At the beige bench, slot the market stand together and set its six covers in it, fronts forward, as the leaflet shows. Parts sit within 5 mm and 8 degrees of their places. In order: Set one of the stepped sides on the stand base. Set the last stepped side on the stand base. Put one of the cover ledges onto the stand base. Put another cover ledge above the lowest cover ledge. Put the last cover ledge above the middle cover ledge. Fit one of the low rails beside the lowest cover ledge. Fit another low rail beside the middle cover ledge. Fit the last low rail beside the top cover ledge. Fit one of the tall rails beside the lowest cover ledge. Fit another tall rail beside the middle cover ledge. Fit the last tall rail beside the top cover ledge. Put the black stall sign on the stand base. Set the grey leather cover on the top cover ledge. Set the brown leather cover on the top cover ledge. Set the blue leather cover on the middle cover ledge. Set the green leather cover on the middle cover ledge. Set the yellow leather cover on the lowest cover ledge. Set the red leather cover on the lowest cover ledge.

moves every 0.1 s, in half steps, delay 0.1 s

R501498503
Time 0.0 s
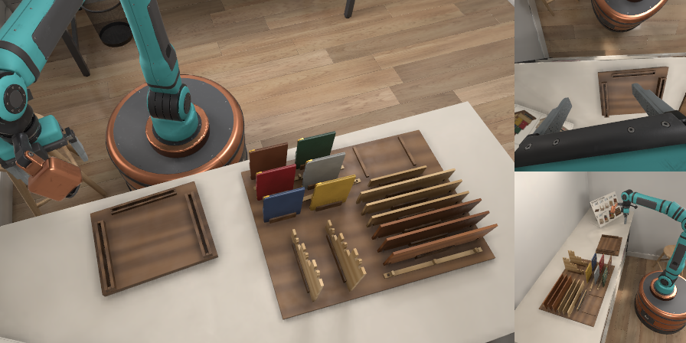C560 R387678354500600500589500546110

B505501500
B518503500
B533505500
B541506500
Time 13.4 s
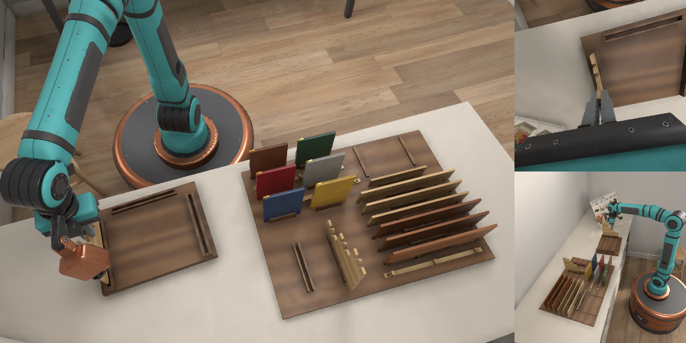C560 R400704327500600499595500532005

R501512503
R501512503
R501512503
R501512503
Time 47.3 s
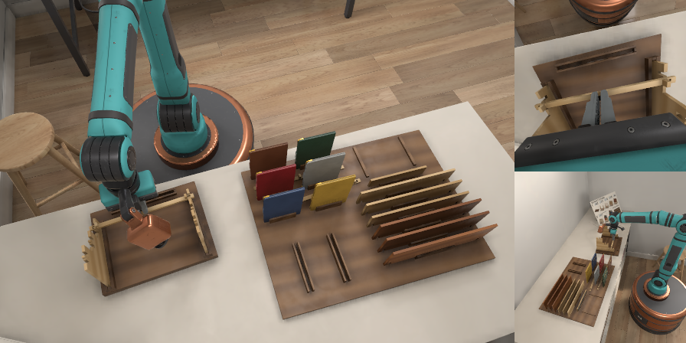C560 R425714345500600499594500533004

R501500503
hold
hold
R501500503500500500521
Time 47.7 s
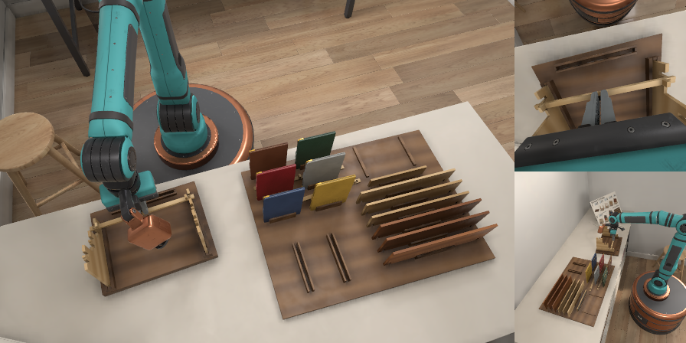C560 R425714345500600499594500533004

hold
hold
hold
R499486502
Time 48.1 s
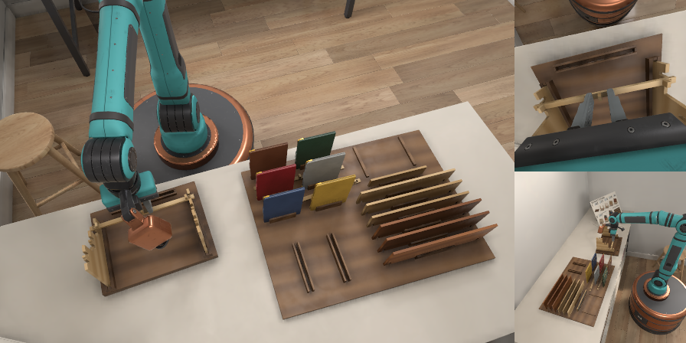C560 R425715345500600499594500533025

R501464503
R517438507500498500500
R545418516499494502500
R576412526501486503500
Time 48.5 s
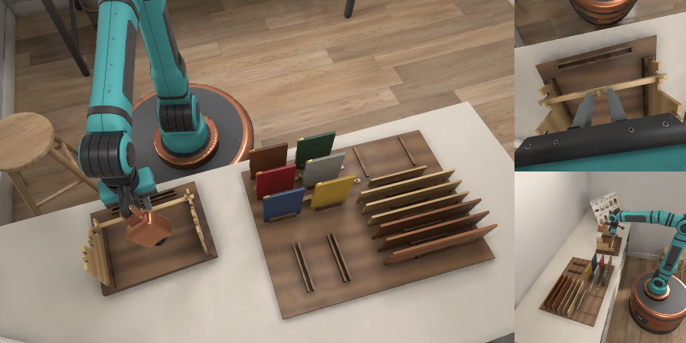C560 R426709345500600499594500533025

R604420536502476505500
R622434541504468506500
R631450544505460509500
R635460546505456509500
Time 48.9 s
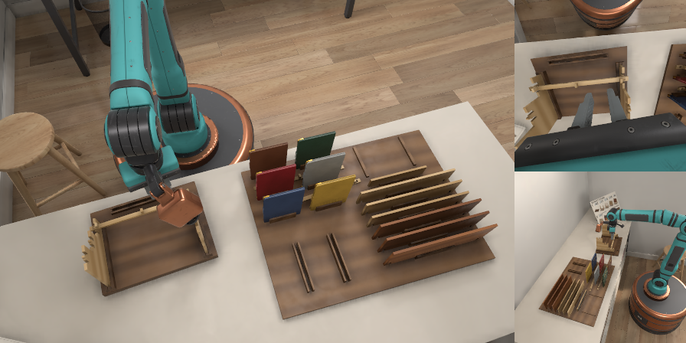C560 R444696351496600500588503547025

R635468546507452509500
R634474543507450509500
R630478542507450509500
R626480540507450509500
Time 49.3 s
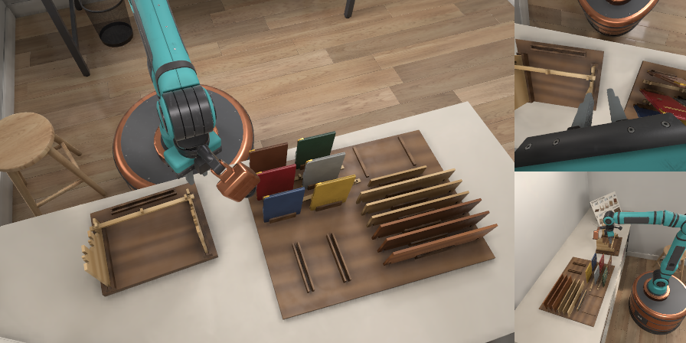C560 R463692357491600502574506567025

R623484541507450509500
R622486541507450509500
R622490541507450509500
R620490540507450509500
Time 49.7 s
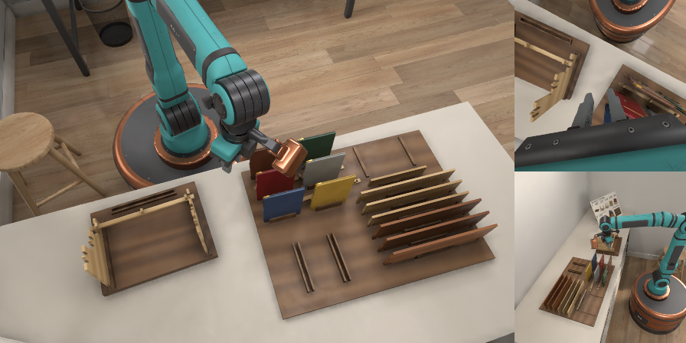C560 R484689364484599501550507586025

R622490539507450509500
R622492539507450509500
R624494540507450509500
R626494540507450509500
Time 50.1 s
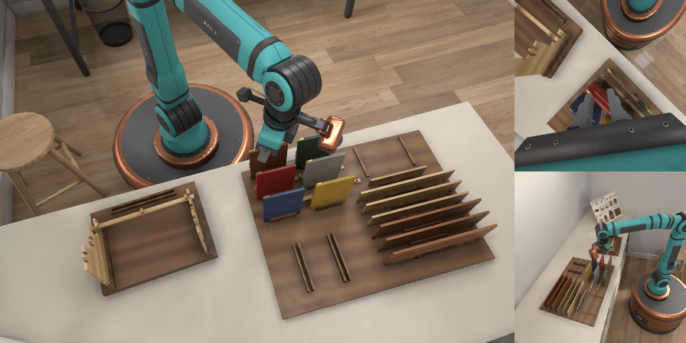C560 R501688369479598500528506596025

R631496540507450509500
R634500541507450509500
R639504541505452509500
R638510543505454509500
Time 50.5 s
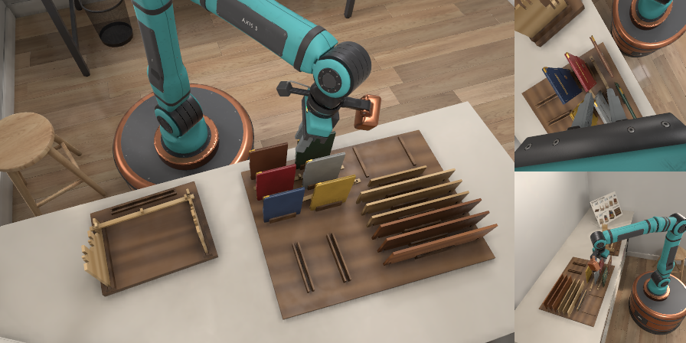C560 R522688375474596496500504600025

R638518543505456509500
R625530538504464506500
R598544531
R563542521502490501500
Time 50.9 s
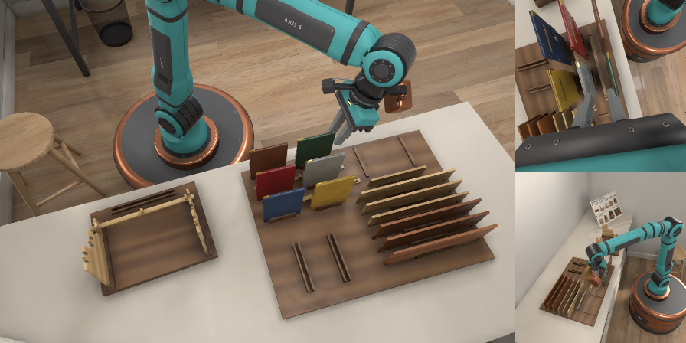C560 R543691381470595492477501597025

R532530511
hold
hold
R499500502500500500500
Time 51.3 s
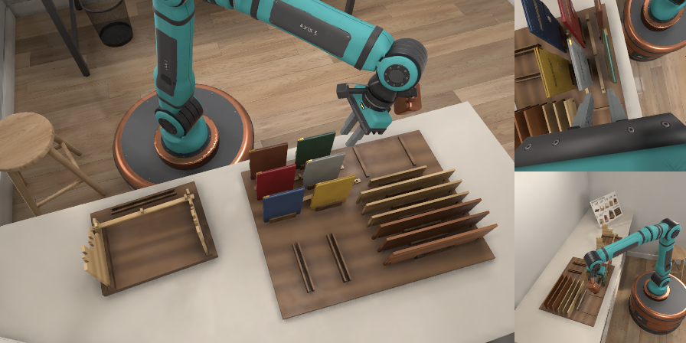C560 R550696383470595492475501597025

R497498501
hold
R497510501500500500496
R497534501
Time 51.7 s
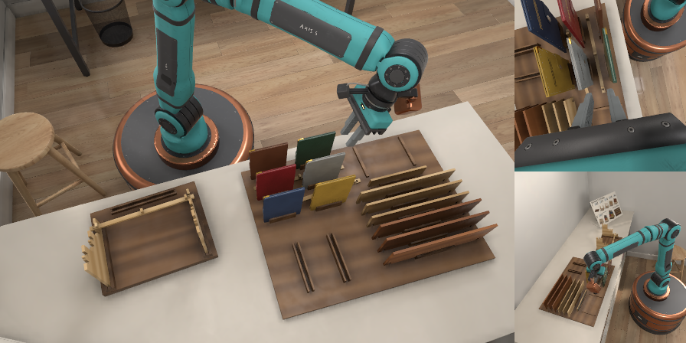C560 R550696383470595492475500597025

R497570501
R498604499
R498626499
R498636499
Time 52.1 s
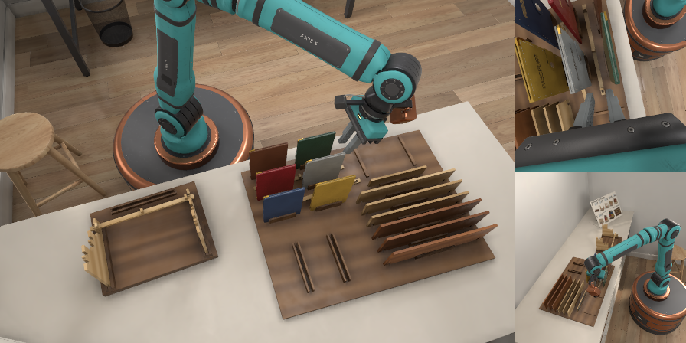C560 R550708383470595492475500597021

R497626501
R497602501
R497568501
R497536501
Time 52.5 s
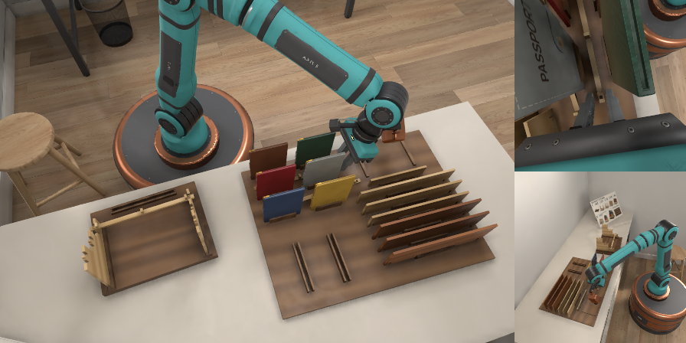C560 R550727383469595492475500597021

hold
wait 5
R496496498
hold
hold
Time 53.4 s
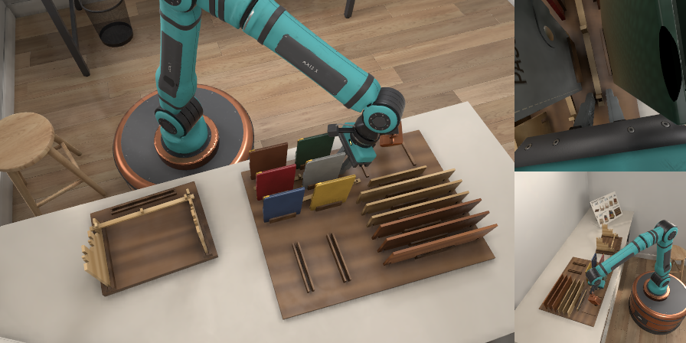C560 R550731383470595492475500597021

hold
R497498501500500500478
hold
hold
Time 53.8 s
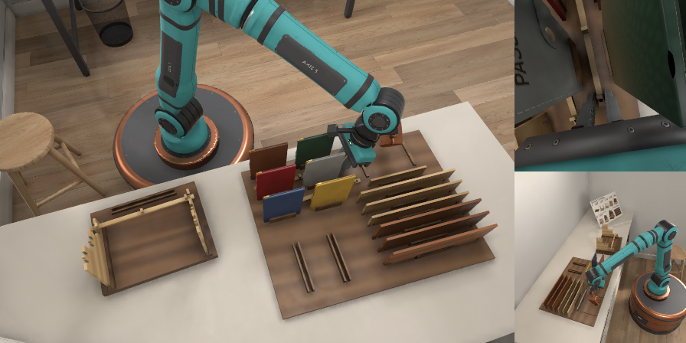C560 R549731383470595492475500597009

hold
R497494501
R497476501
R497450501
R497414501
R497384501
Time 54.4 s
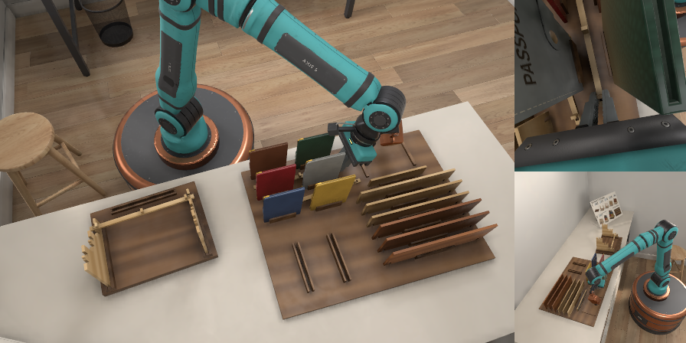C560 R550727383470595492475500597009

R496362500
R492354499
R483354495
R474358489
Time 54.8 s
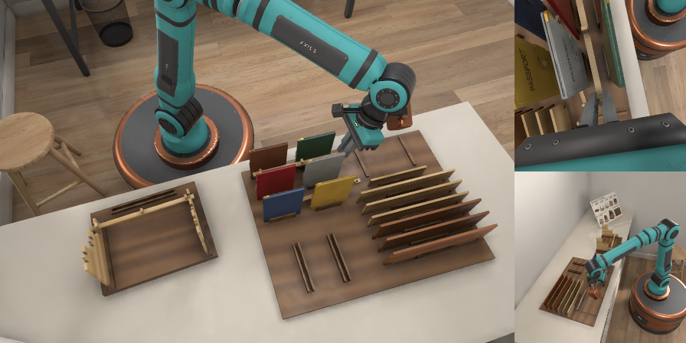C560 R549709383470595492475501597009

R454372481
R433392473500498500500
R408430461
R388462452
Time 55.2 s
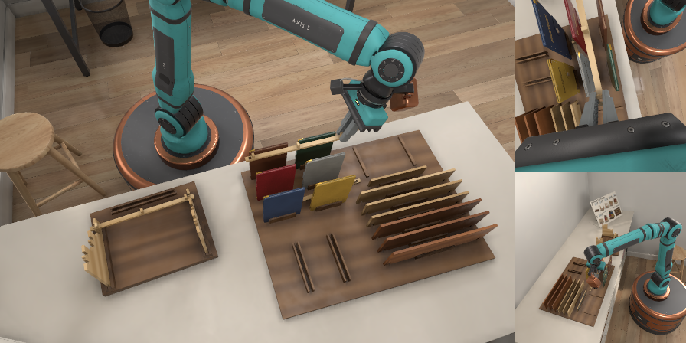C560 R544688380470595492475500597009

R373488446499498502500
R367498444499496502500
R364502443
R364502443500496500500
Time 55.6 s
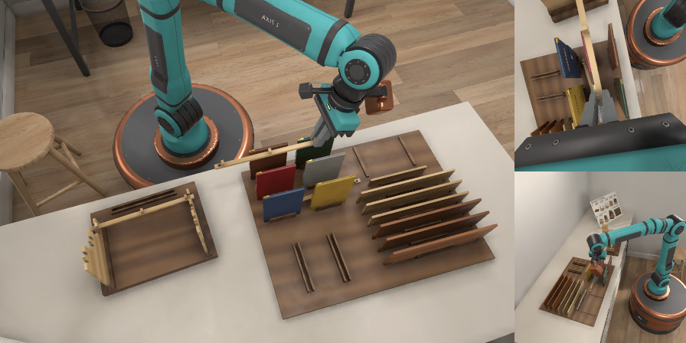C560 R526684372470595492473500596009

R362504442500496500500
R362504442499496502500
R364504443499496502500
R364506443499496502500
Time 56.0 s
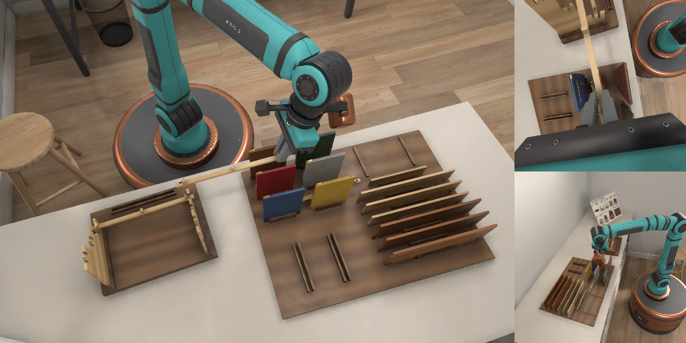C560 R504685363471595492471500596009

R364508443497496501500
R364512441497496501500
R365516443497496501500
R365522443499496502500
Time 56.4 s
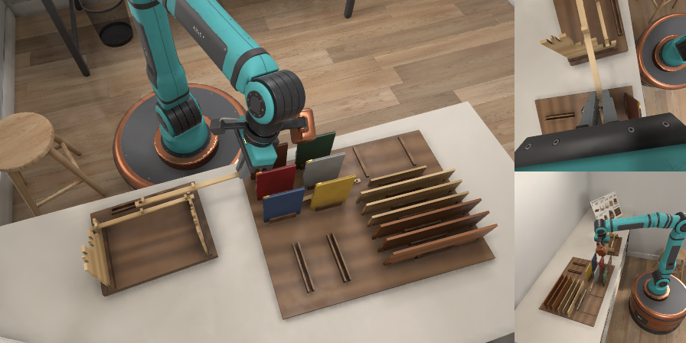C560 R481687352471595490469500595009

R369536445
R377546448
R404556459499498502500
R435558474
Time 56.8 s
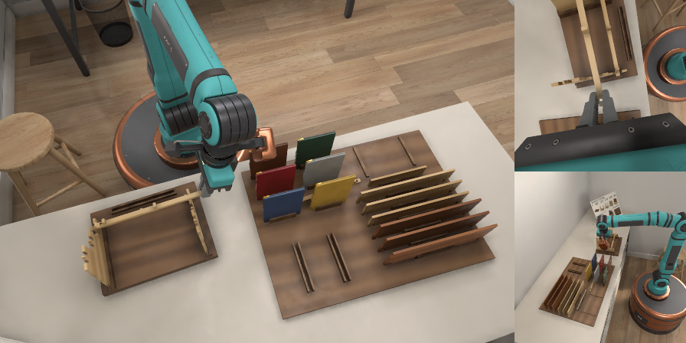C560 R463692344471595490468500595009

R467546486
hold
hold
hold
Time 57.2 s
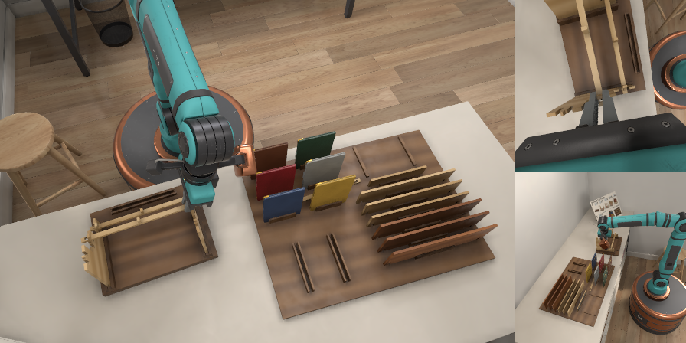C560 R455699341470595490467500594009

hold
hold
R499498502
hold
R501500503
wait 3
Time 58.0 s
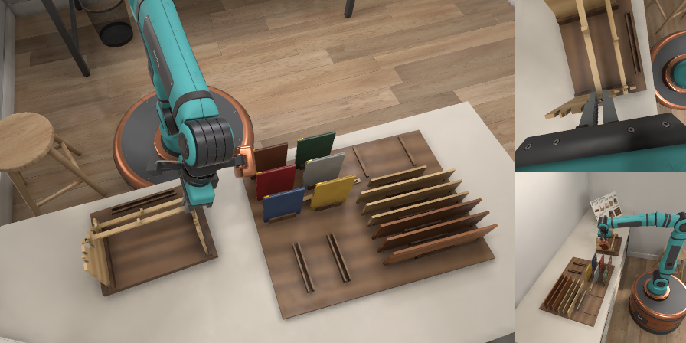C560 R455700341470595490467500594009

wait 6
R498500504
R500506504
R500510504499500497500
R500512504
R500512504
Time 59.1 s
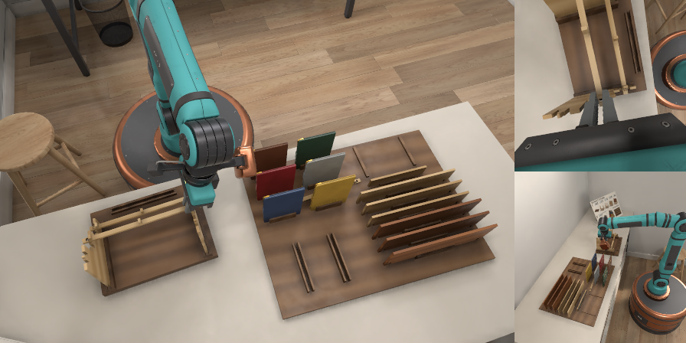C560 R455701341470595490467500594009

hold
hold
R501500503500502500500
hold
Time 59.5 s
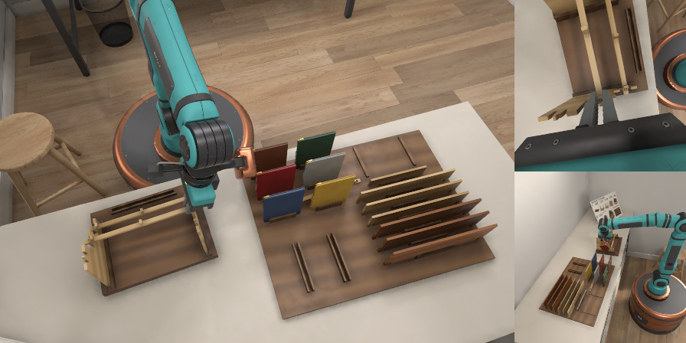C560 R455703341471595489467501594009

hold
R499498502
R499498502500500500511
hold
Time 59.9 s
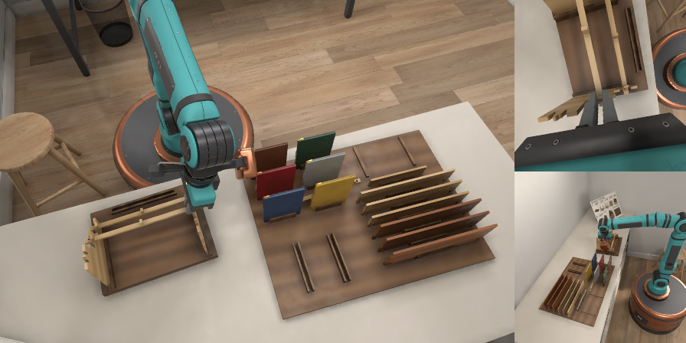C560 R455703341471595489467500595009

hold
hold
R499492502
R499472502
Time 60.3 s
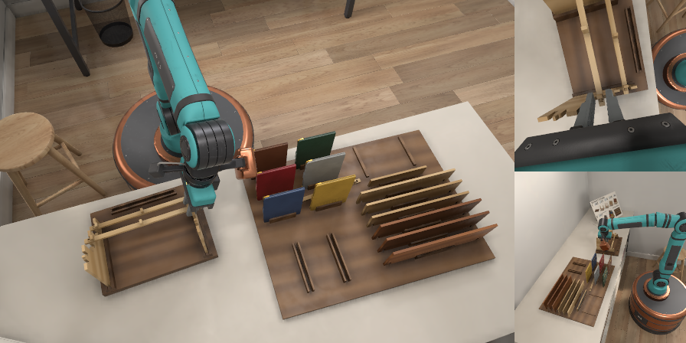C560 R455703341471595489467500594020

R504448506
R525426519
R553416534501500498500
R585424552
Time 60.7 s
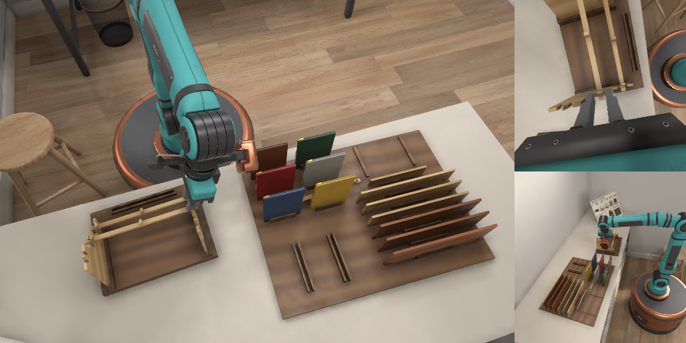C560 R457695342471595489467500594020

R608440563502500496500
R623462569
R631476570502500496500
R636486568502500494500
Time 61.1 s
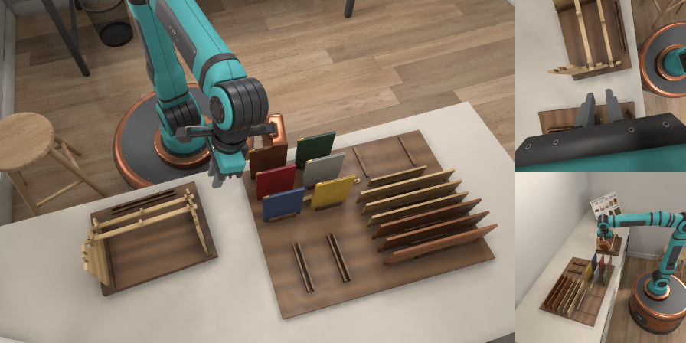C560 R473686352472595490467501594020

R640492563
R643496558502502494500
R645500552502502494500
R647502547503500493500
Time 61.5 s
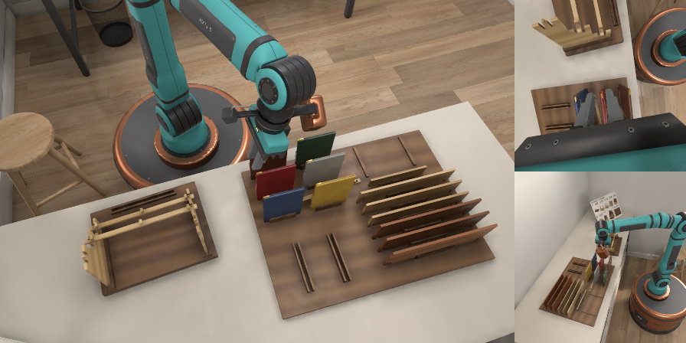C560 R496685361474596490468501595020

R647502542
R649502537503500493500
R650502530
R652504525502500494500
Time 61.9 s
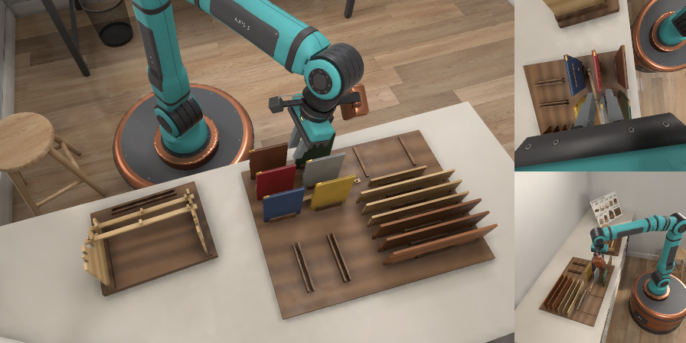C560 R519685368477597491467501595020

R651506520502500494500
R649518515502500494500
R643534508
R628564504502500496500
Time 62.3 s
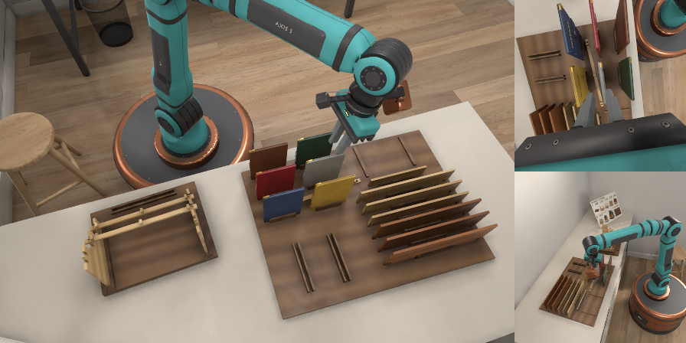C560 R546687371479597493468500595020

R603594501
R566620501
R534632501
R513622501
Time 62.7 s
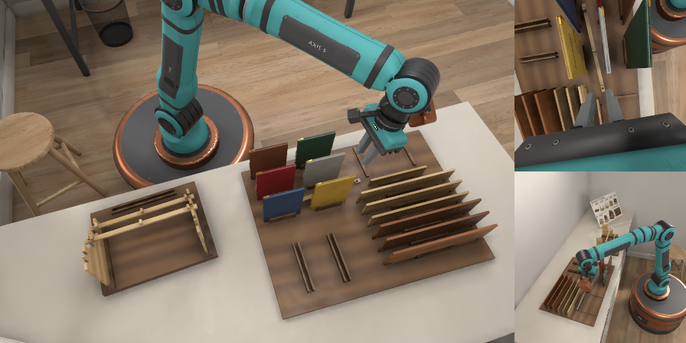C560 R559704371479598493468500595020

R503598499
R498560499
R498530499501500498500
hold
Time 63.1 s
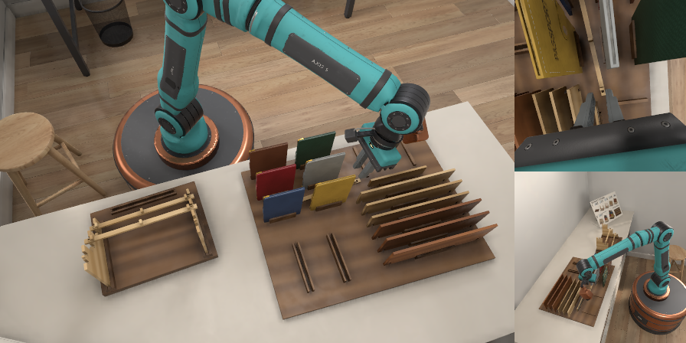C560 R560717371480598493468500595020

hold
R497498501
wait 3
R496496500
hold
hold
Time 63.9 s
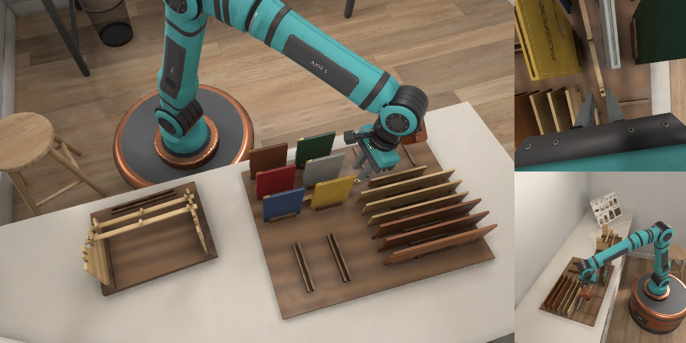C560 R560717371480598493468500595020

hold
R497500501
R497516501
R497534501
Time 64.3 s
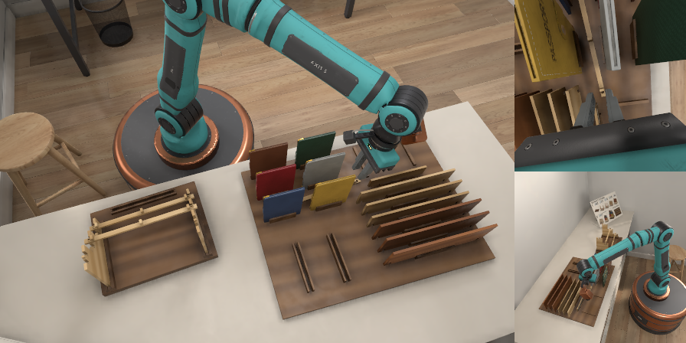C560 R559718371480598493468500595020

R497556503
R498566504
R498560504
R497544501
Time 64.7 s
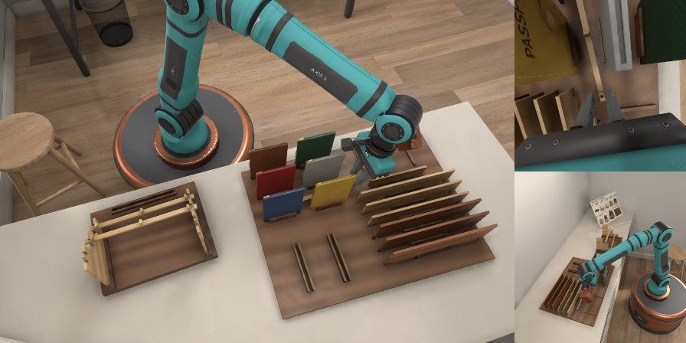C560 R559726371480598493468500595020

R497524501
hold
R497502501
hold
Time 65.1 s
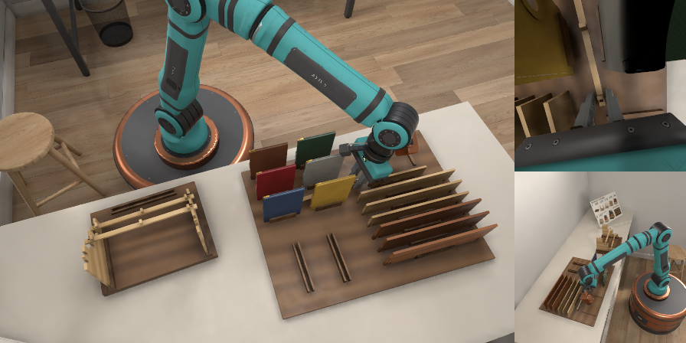C560 R560731371480598493468500595020

hold
hold
R497496501498498499480
hold
hold
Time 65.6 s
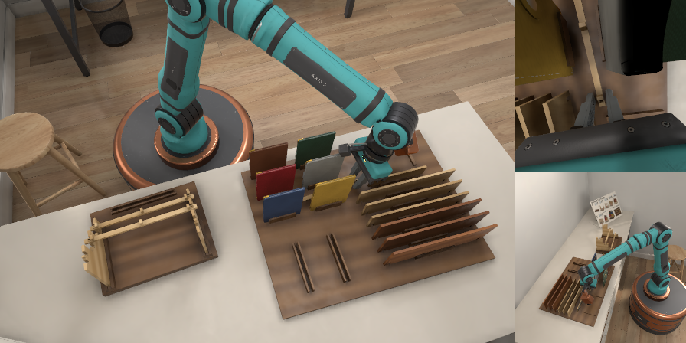C560 R559731371480598493467500594011

R497498501500500500500
R498484499
R498460499
R498424499
R497390501
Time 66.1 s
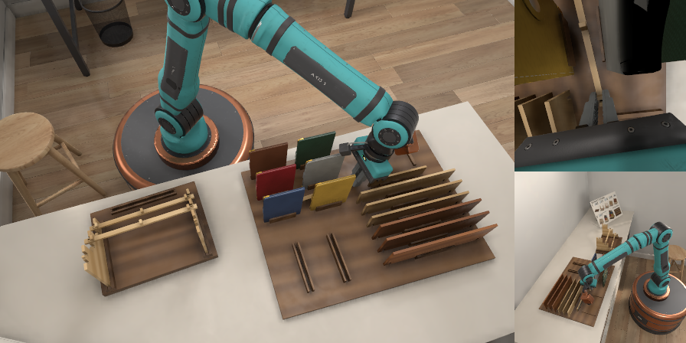C560 R559728371480598493467500594009

R496366500
R492354499
R483352495
R471354491
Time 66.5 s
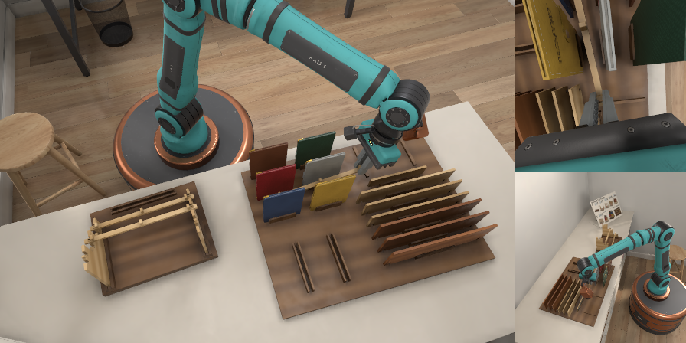C560 R559708371481598493467501594009

R453360483
R431372472
R407396462
R388424452
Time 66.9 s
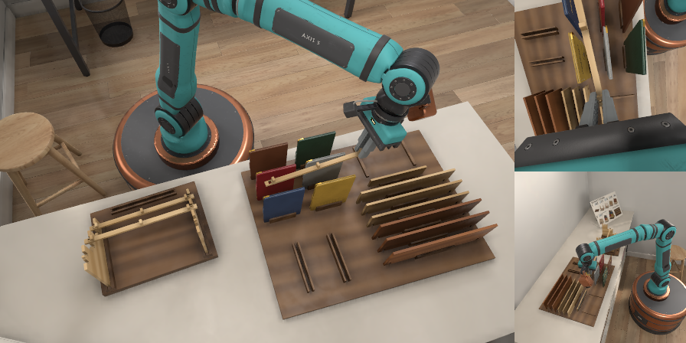C560 R554689369481598493467500594009

R372452448
R365472443
R362484442
R360488441
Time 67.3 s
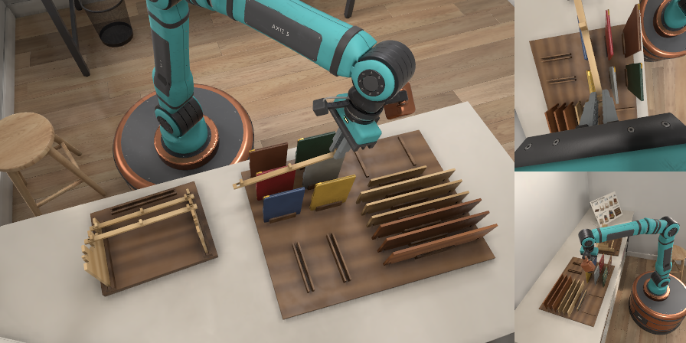C560 R535679361481598493467500594009

R359490443
R359492443
R360492441
R360494441
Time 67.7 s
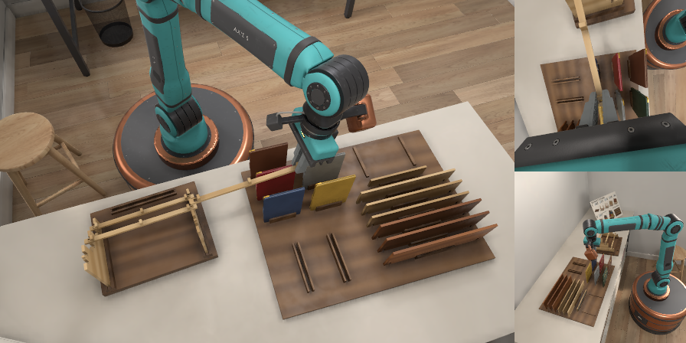C560 R514678351481598493467500594009

R360496441
R359500443
R360504441
R360508441
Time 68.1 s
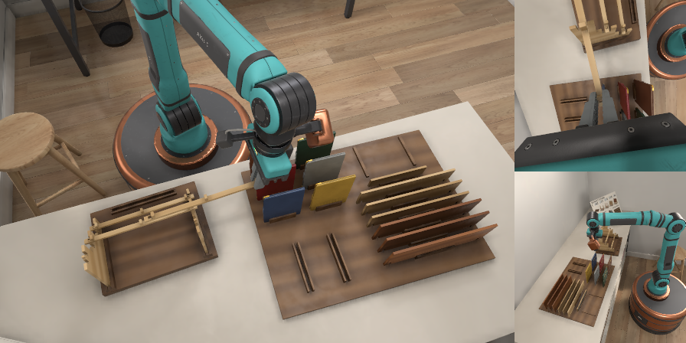C560 R492677342481598493467500594009

R362516442
R365528443
R386542452
R417554466
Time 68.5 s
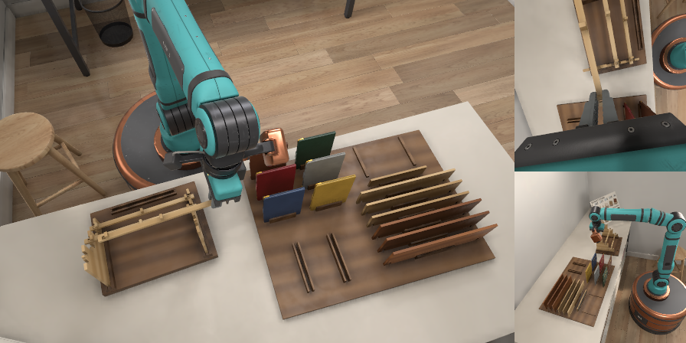C560 R470680333481598493467500594009

R452550480
R477532493
R492514499
hold
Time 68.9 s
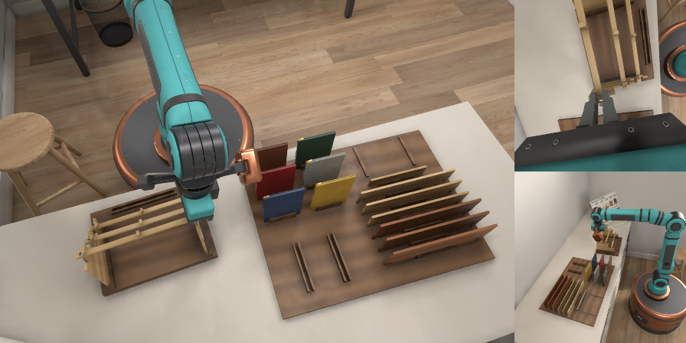C560 R459688328480598493467500594009

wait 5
R501498503
hold
hold
hold
hold
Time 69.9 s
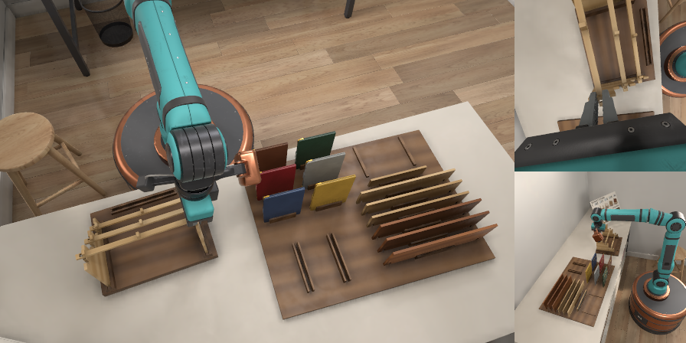C560 R459688328480598493467500594009

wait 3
R501500503
R501504503
R501510503
R498512504
R498512504
R498512504
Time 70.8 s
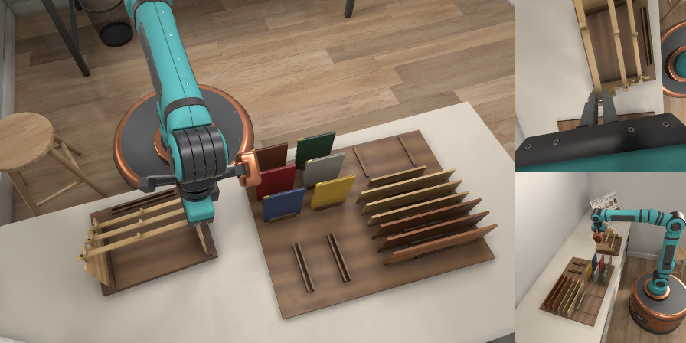C560 R460689328480598493467501594009

R499498502
hold
hold
hold
